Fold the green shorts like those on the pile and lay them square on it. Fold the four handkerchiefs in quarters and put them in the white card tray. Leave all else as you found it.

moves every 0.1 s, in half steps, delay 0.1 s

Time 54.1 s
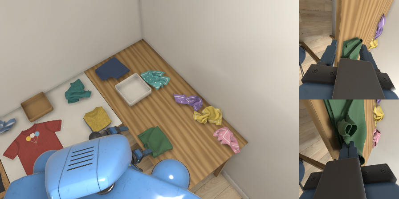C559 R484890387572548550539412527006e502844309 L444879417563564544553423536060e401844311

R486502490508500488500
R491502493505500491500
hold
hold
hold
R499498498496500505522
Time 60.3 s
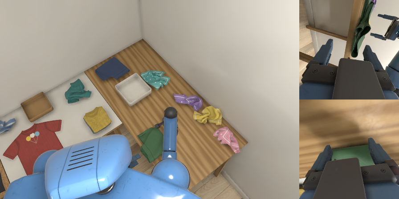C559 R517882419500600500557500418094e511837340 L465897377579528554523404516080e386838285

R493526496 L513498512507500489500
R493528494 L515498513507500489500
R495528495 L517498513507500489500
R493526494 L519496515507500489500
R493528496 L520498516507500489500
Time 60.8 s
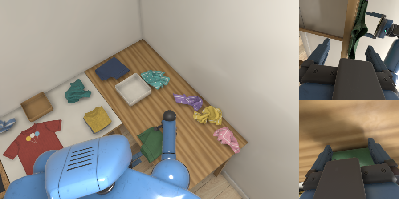C559 R515890417500600500557500418094e511838338 L470897381581516556513401509094e388841292

R493530496 L520498518507500491500
R493524496 L515498514504500493500
R495516496 L510498509504500495500
L505498504503500497500
hold
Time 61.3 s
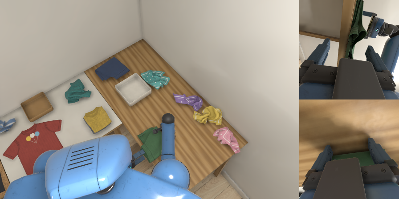C559 R513896416500600500557500418094e510838337 L474896385582507557506400504094e391843298

L500498500
hold
R500500500
R495500496
R490500491
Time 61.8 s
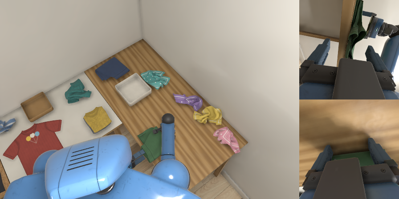C559 R513896416500600500557500418094e510838337 L474896385582507557506400504094e392843299

R485500487
R479500486
R478500483
R478500483
R478500483
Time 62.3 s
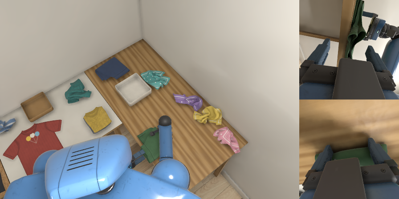C559 R508896413500600500557500418094e509840333 L474896385582507557506400504094e392843299

R478502483
R477500485
R477500485
R478502483
R478502483
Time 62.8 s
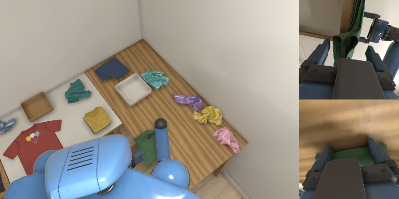C559 R501896408500600500557500418094e507841329 L474896385582507557506400504094e392843299

R482500489
R488500492
L500500500
R499500498
hold
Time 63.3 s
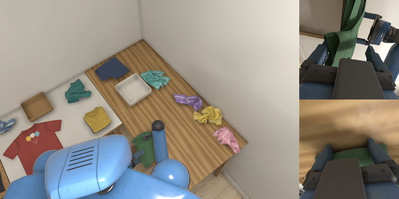C559 R498896406500600500557500418094e506842327 L474896385582507557506400504094e392843299

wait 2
L500498500500500500460
L500496500500500500460
L500492500500500500460
L501490502
L501490502500500500470
L499490502
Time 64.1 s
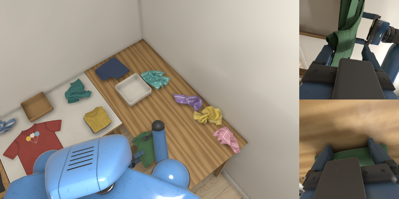C559 R498896406500600500557500418094e507842326 L474895385582507557506400504066e391842298

L499494502
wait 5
L500498500500500500460
L500500500500500500460
L500502500500500500460
hold
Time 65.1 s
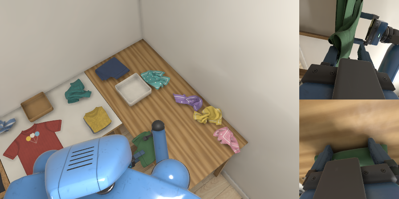C559 R498896406500600500557500418094e506842326 L474894385582507557506400504050e391842298

hold
L500498500500500500464
hold
hold
hold
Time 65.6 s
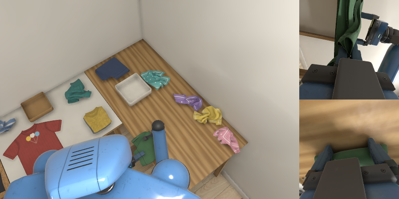C559 R498896406500600500557500418094e507842326 L474894385582507557506400504014e391842298

L500502500
L502502501
L502502501
L502504501
hold
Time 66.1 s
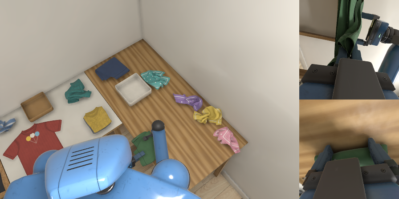C559 R498896406500600500557500418094e507842326 L474894386582507557506400504014e391842298

hold
hold
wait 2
R513488506
R530476510
R546462500
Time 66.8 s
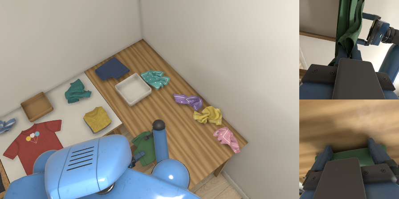C559 R501894407500600500557500418094e507841328 L474895386582507557506400504014e391843298

R556450486
R558444477
R558444470
R555458459
R554474448
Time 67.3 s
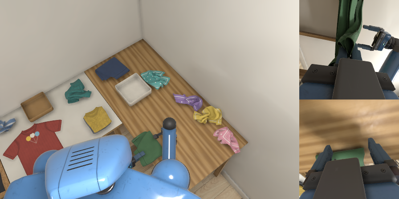C559 R515881401500600500557500418094e510842325 L474895386582507557506400504014e391843298

R552486440
R552494433
R550498431
R551498429
R553498429
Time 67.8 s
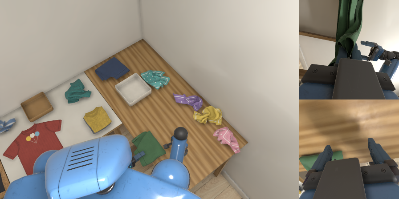C559 R530878383500600500557500418094e511844312 L474895386582507557506400504014e391843298

R549500435
R540500447
R529498462
R514498481
R504500495
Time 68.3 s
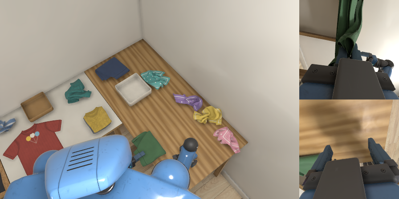C559 R541877369500600500557500418094e508844301 L474895386582507557506400504014e391843298

hold
hold
hold
hold
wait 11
L502492499496500505500
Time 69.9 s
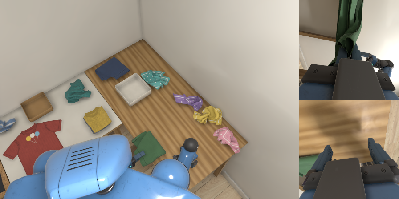C559 R541878369500600500557500418094e507844301 L474895386582507557506400504014e391843298

L504482499493500511500
L504474501490500512500
L504470501488502513500
L503468503489500516500
L504468507490500514500
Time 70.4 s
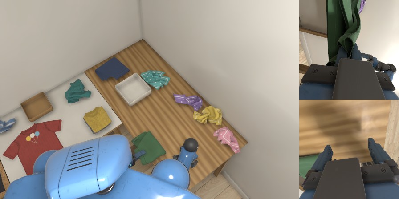C559 R541878369500600500557500418094e507844301 L475889386581521555517402512014e388841294

L507468506490500512500
L506468508492500514500
L508466510492500514500
L509464513490500514500
L511460513487500515500
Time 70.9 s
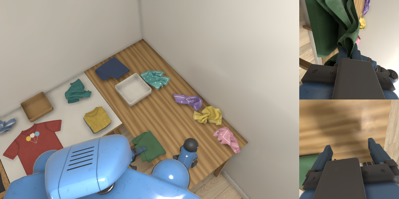C559 R541878369500600500557500418094e507844301 L477878389577537552531407521013e387841294

L512454516486498519500
L509452519487496517500
L504448522490496514500
L502448521493494511500
L500446521493494509500
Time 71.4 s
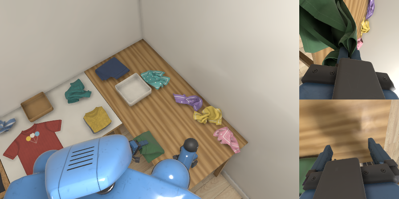C559 R541878369500600500557500418094e507844301 L479866393569552550542415531009e391843300

L502446521493494509500
L502446521493494509500
L502452517494494507500
L500464515496494507500
L502478509
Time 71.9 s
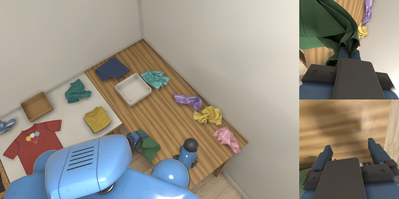C559 R541878369500600500557500418094e507844301 L480852399562560550547420538009e397844309

L501488502
hold
hold
hold
hold
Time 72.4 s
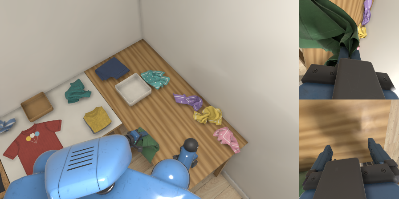C559 R541878369500600500557500418094e507844301 L480850399561561551547421539009e399844311

hold
hold
hold
hold
hold
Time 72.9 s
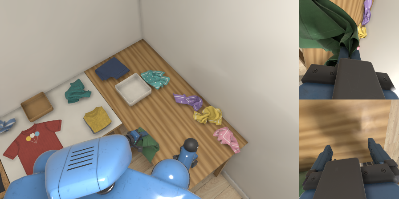C559 R541878369500600500557500418094e507844301 L480850399561561551547421539009e399844311

hold
hold
hold
hold
L506504502498502501500
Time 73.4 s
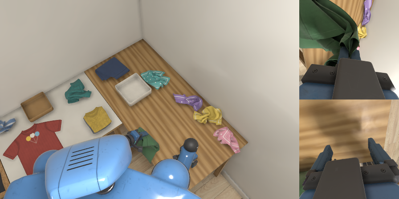C559 R541878369500600500557500418094e507844301 L480850399561561551547421539009e399844311

L516510502
L526514505499504502500
L529518506499508502500
L531520507497508503500
L532522505497506503500
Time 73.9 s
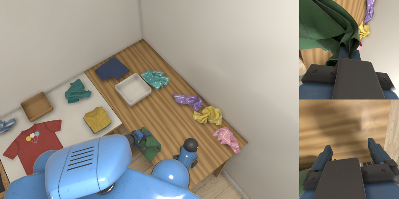C559 R541878369500600500557500418094e507844301 L486854401562563547551422538009e402845314

L525528501497504503500
L518532497498504501500
L514534494498502501500
L513534491499502504500
L512526495
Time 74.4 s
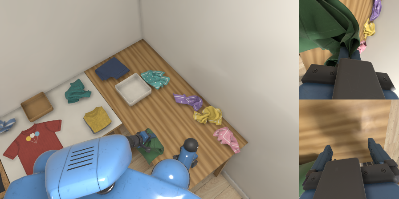C559 R541878369500600500557500418094e507844301 L492864400561566543554425538009e404844317

L509518496498502501500
L505510497
hold
hold
L498498499
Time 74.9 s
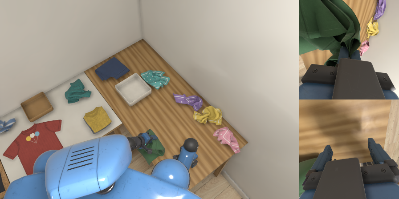C559 R541878369500600500557500418094e507844301 L494867400561567542555426538009e405844318

hold
hold
hold
hold
hold
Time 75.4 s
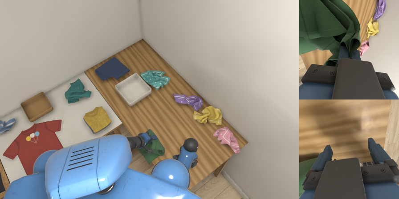C559 R541878369500600500557500418094e507844301 L493866400561567542555426538009e405844318

L497504497502500499500
L492510492504500495500
L485518486507500491500
L482522483507498489500
L480524482507498489500
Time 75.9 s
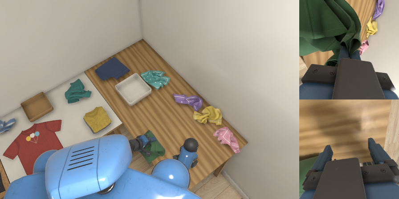C559 R541878369500600500557500418094e507844301 L491870398564563544552422535009e401845314

L482524483507500489500
L482524483510502488500
L482524483510502486500
L482524483511500484500
L481524485511500484500
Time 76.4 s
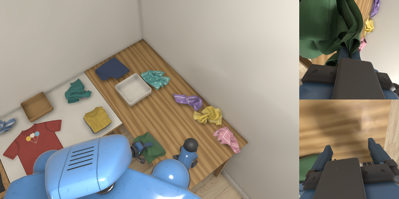C559 R541878369500600500557500418094e507844301 L486876393571550549542414528009e393844304

L481524485511500484500
L481524485510500486500
L485522486510500486500
L487520488511500484500
L486518490508500486500
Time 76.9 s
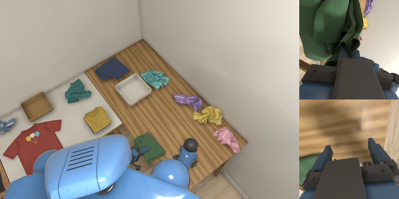C559 R541878369500600500557500418094e507844301 L481883389577535553529406520009e388842297

L488516490508500488500
L490516491510502488500
L489516493510502488500
L491512493508500488500
L493508496507498491500
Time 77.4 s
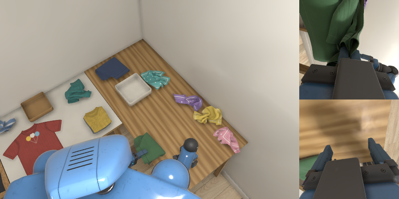C559 R541878369500600500557500418094e507844301 L478888386581521555517402512009e388841295

hold
L500498500502500499500
hold
hold
hold
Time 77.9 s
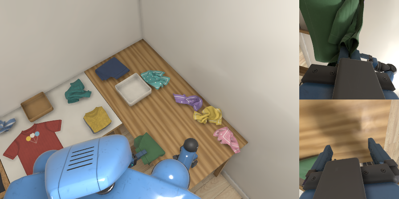C559 R541878369500600500557500418094e507844301 L477889386581518556515402510009e388842296

L500500500500500500523
hold
hold
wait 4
L498500499
L497502497
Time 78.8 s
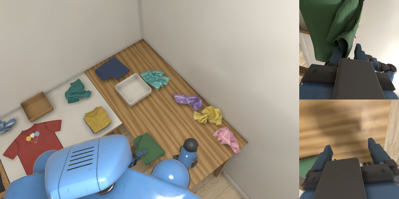C559 R541878369500600500557500418094e507844301 L477889386581517556515402510032e388842296

L493504494497500503500
L488504490496500505500
L484502489497500503500
L483500487
L482500489
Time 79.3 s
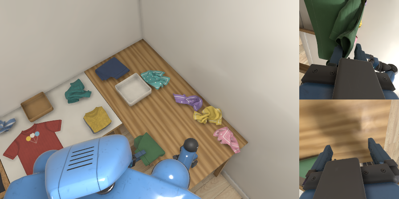C559 R541878369500600500557500418094e507844301 L475890384580521556517402512032e387841293

L486500492
hold
hold
hold
L500500500
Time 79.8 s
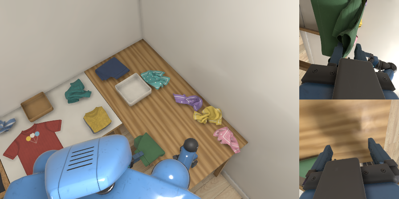C559 R541878369500600500557500418094e507844301 L472890382580521556517402512032e386840291

hold
L500500500500500500468
L501500502
L503502505
L505502505
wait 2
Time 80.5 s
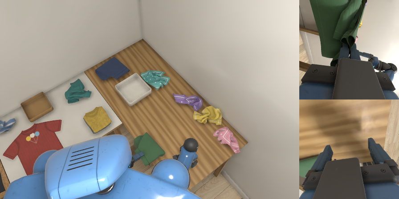C559 R541878369500600500557500418094e507844301 L473890383580521556517402512007e387840292

L500500500
hold
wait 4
L503490503497500503500
L507478504496502507500
L511470505493502509500
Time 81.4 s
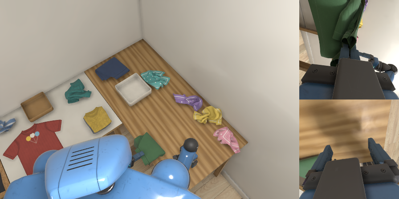C559 R541878369500600500557500418094e507844301 L473889384580523555519403513007e387840292

L512466508493500511500
L514464510493500511500
L514462510492500512500
L514460510490500514500
L516458511490500514500
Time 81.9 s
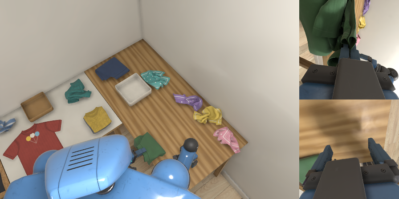C559 R541878369500600500557500418094e507844301 L477879386577535553529406520007e385840292

L517454513490498514500
L519452515490498514500
L520454518490500514500
L524452519492500512500
L524452519492500512500
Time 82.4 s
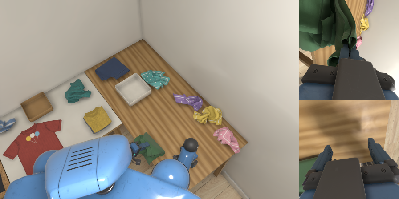C559 R541878369500600500557500418094e507844301 L482866390571550549541413528007e389842299

L524452517490500512500
L524452517490500512500
L520450516493500511500
L515448513496500507500
L512446510496500505500
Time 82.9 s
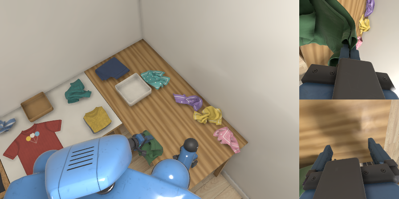C559 R541878369500600500557500418094e507844301 L488853395565561545550421535007e399844311

L506442508497500503500
L505440505
L505440505499500502500
L505450505499500504500
L503462505
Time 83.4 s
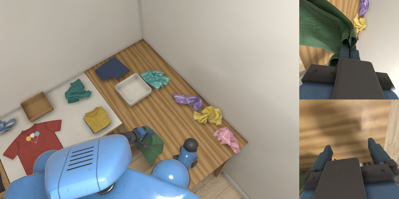C559 R541878369500600500557500418094e507844301 L490837397563563544552423536007e408844321

L501476502
hold
L500498500
hold
hold
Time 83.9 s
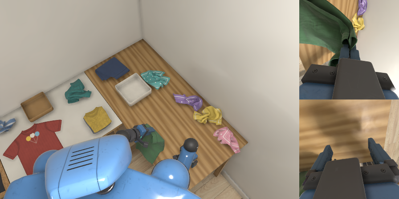C559 R541878369500600500557500418094e507844301 L490833397563564544553423536007e411843324

hold
hold
L500498500
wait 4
L493484502500494500500
L484468506501486498500
L475452510501478496500
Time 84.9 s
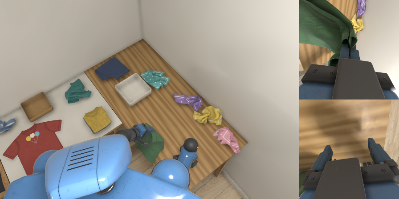C559 R541878369500600500557500418094e507844301 L489830398562564546551423538007e411843325

L468440512503472497500
L465440513502470499500
L462448517502470499500
L455464521502468499500
L448476523502468499500
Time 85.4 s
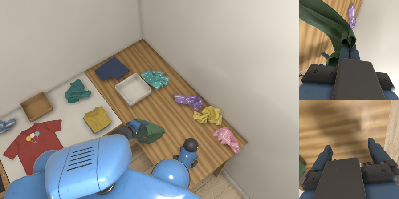C559 R541878369500600500557500418094e507844301 L480816402548561563538421548007e416842329

L446482524502468499500
L446482524502468501500
L446482524502470501500
L448480523502470499500
L448482523502468499500
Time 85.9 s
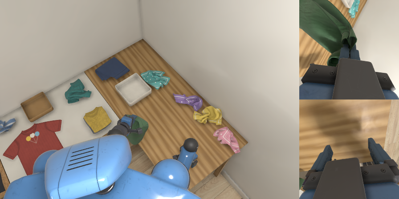C559 R541878369500600500557500418094e507844301 L463810409526559576519420556007e418841332

L446482522502468501500
L446482522502468501500
L447482521504470499500
L458486515502476499500
L470488510502482501500
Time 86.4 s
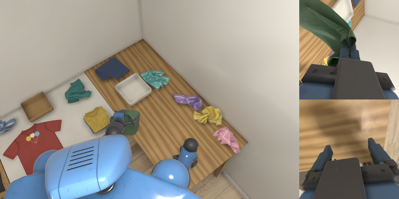C559 R541878369500600500557500418094e507844301 L450806415506558581504418558007e419840335

L484494506
hold
hold
hold
hold
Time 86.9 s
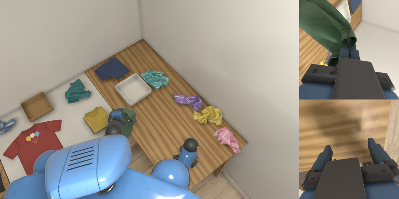C559 R541878369500600500557500418094e507844301 L447805416501557582501418557007e420840336

L500498500
B502503495
L500498500501498498500 B509511482
B518523465
R497498505500500498500 B526532451
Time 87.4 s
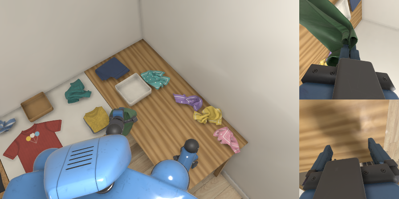C559 R542878367500600500554500416094e506844301 L450804418503557582502418557007e420840339

B530537442
L492504509 B531538441
B528534447
R502502496 B521525458
B512514474
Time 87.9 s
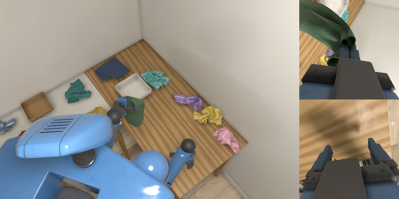C559 R538877368501600500535499406094e490844308 L458806437521557579513418556007e414840363

B504505489
B502503490
B506507478
B511513462
B516519450
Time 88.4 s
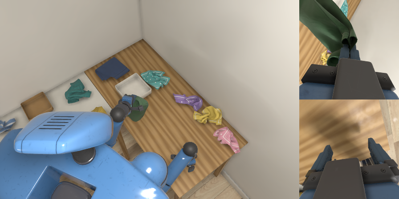C559 R540877362501600501528500404094e487844310 L467804437527557578518418554007e415840371

R499500508 B519522441
B521524435
B522524431
B522524429
B521523431
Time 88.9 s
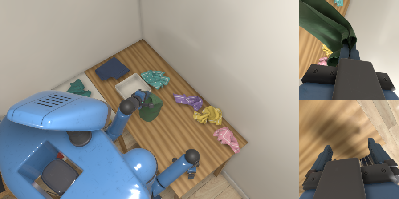C559 R542877352501600500503500400094e478844312 L489805442545557569531418548007e422840388

B520522436
B517519444
B514516453
B510512465
B506507479
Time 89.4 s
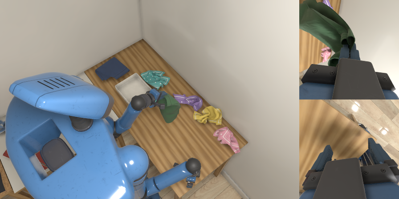C559 R542877340501600500481500402094e470844316 L510805441559557557541418541007e433840402

hold
hold
hold
hold
hold
